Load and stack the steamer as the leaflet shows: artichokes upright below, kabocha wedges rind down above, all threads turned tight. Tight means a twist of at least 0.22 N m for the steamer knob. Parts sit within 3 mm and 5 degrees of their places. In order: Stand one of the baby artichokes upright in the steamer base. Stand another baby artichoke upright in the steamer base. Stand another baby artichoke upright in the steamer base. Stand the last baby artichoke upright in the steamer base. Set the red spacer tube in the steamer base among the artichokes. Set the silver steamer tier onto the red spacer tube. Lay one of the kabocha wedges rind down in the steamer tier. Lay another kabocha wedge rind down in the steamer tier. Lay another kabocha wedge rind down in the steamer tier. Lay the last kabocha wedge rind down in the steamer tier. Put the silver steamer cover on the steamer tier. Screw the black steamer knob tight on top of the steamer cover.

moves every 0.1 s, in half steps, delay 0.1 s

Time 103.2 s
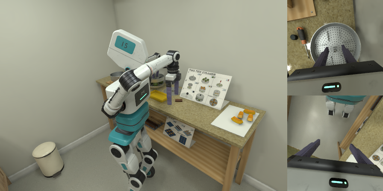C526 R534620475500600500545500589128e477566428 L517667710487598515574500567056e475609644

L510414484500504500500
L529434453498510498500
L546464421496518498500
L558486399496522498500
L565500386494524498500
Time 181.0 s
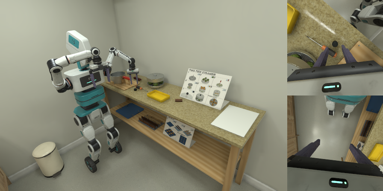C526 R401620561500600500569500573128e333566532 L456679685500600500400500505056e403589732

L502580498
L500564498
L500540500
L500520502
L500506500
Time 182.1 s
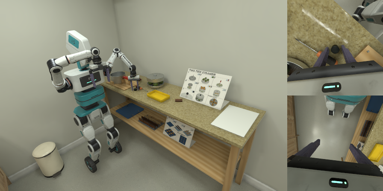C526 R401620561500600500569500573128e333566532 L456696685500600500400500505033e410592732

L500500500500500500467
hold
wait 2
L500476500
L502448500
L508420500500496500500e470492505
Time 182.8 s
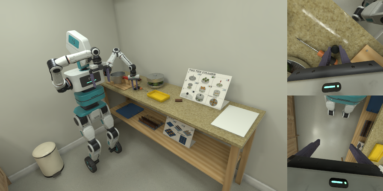C526 R401620561500600500569500573128e333566532 L456690685500600500400500505033e407590732

L520400502500492502500e476494505
L544402505500482502500e502494496
L570414506500470502500e532496489
L590428508500460500500e556500483
L604438514500454500500
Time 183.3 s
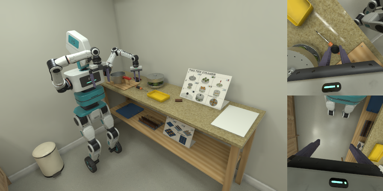C526 R401620561500600500569500573128e333566532 L470666686499600500401499483033e411589730

L609448528500450500500
L607458542502448498500
L605468556502446498500
L603478562502446498500
L597490560502450498500
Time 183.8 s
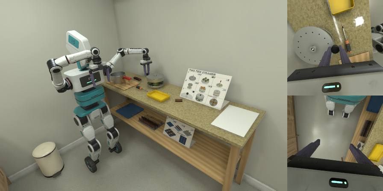C526 R401620561500600500569500573128e333566532 L499654698499600499421499438033e429592722

L589498556502454498500
L575506548502462498500
L557514537502472498500
L535512525504482498500
L516506512
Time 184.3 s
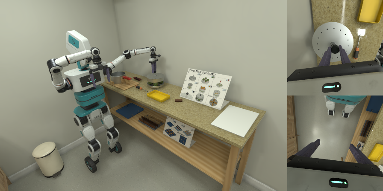C526 R401620561500600500569500573128e333566532 L517656709499600500444499417033e443597712

hold
hold
hold
L502508500
L502516498498500498500
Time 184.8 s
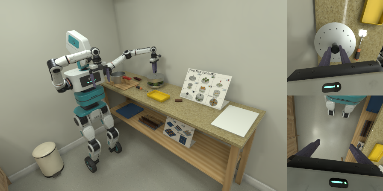C526 R401620561500600500569500573128e333566532 L518656709500600500445500417033e443597712

L502518498
L500516500
L500514500
L500512500
L500508500
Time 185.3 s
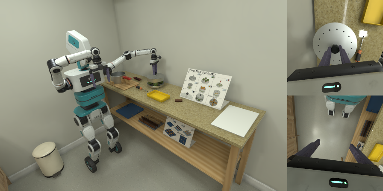C526 R401620561500600500569500573128e333566532 L518661709500600500445500417033e443599714

hold
hold
L500500500500546500500
L500500500502594500500
L500500500502610500500
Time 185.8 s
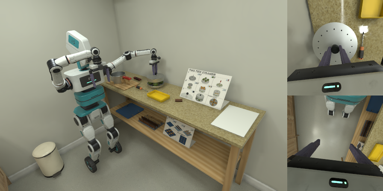C526 R401620561500600500569500573128e333566532 L518661709500600500419500441033e443601714

L500500502500610500500
L500500502500610500500
L502500502502610500500
L502500502500610500500
L502500502500610498500e500502502
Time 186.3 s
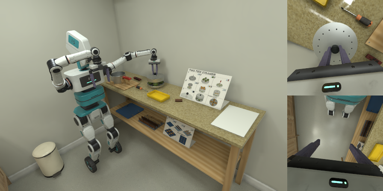C526 R401620561500600500569500573128e333566532 L517661709499600500409499542033e444603714

L502500502500610498500
L502500502500612498500
L502500500500612498500
L504500500500610498500
L504500500500610498500
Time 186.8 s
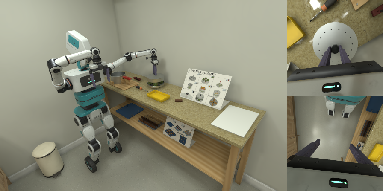C526 R401620561500600500569500573128e333566532 L517661709499600500492500600033e444605715

L504500500500610498500
L502500500500610498500
L502500500500612498500
L502500500500612500500
L502500500500610500500e500494498
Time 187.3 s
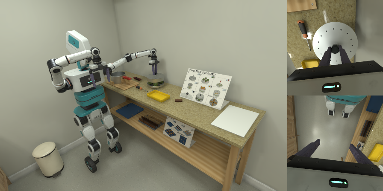C526 R401620561500600500569500573128e333566532 L517661709500600500584500555033e444607715

L502500498500610500500
L502500498500612500500
L502500498500612500500
L502500498500610500500
L502500498500610500500
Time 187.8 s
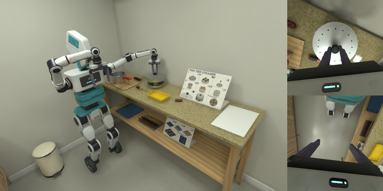C526 R401620561500600500569500573128e333566532 L518661709500600500589500454033e444607715

L500500498500610500500
L500500498500610500500
L500500498500604500500
L500500500500564500500
L500500500500522500500
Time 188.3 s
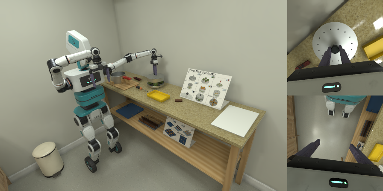C526 R401620561500600500569500573128e333566532 L518661709500600500518500402033e444608715

hold
hold
L500500500500500500513
hold
hold
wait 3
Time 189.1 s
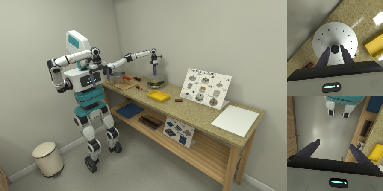C526 R401620561500600500569500573128e333566532 L518661709500600500516500401046e444608715

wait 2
L500500500500452500500
L500500500500404500500
L500500500500390500500e500488498
L500500500500388500500
L500498500500388500500
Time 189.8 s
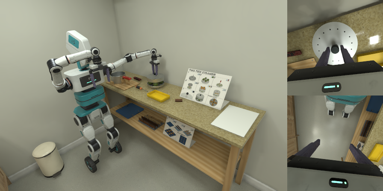C526 R401620561500600500569500573128e333566532 L518661709500600501575500434046e444607715

L500500498498388500500
L500500500498388500500
L498500500500388500500
L500500500500388500500
L500500500500388502500
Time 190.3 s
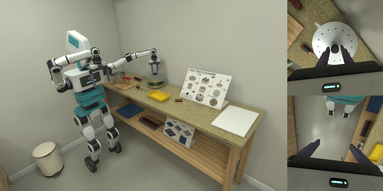C526 R401620561500600500569500573128e333566532 L518661709500600500594500535046e444607716

L500500500500388502500
L500500500500388500500e498492500
L500500500498388500500
L498500500498388500500
L498500500500388500500
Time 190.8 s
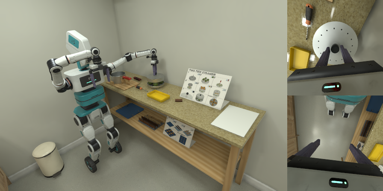C526 R401620561500600500569500573128e333566532 L518661709500600500513500599046e444605715

L500500500500388500500
L500500500500390500500e498488498
L500500500500390502500
L500498500498388500500
L500500500498388500500
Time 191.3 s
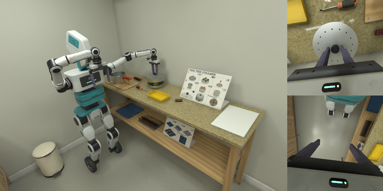C526 R401620561500600500569500573128e333566532 L518661709500600500419500559046e443603715

L500502500498388500500
L500500500500396500500
L500500498500436500500e498490498
L500500500500478500500
hold
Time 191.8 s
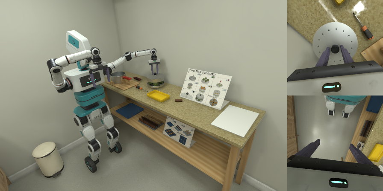C526 R401620561500600500569500573128e333566532 L518661709500600500402500481046e443602715

hold
L500500500500502500460
L500500498500500500460
L500500498500500500460
hold
L500500500500500500490
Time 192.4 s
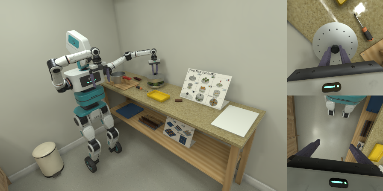C526 R401620561500600500569500573128e333566532 L518661709500600500402500481033e443602715

L500500500500500500490
L500500500500500500490
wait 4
L500500500500548500500
L500500500500598500500
L500500500500612500500
L500500500500612500500
L500500500500614498500
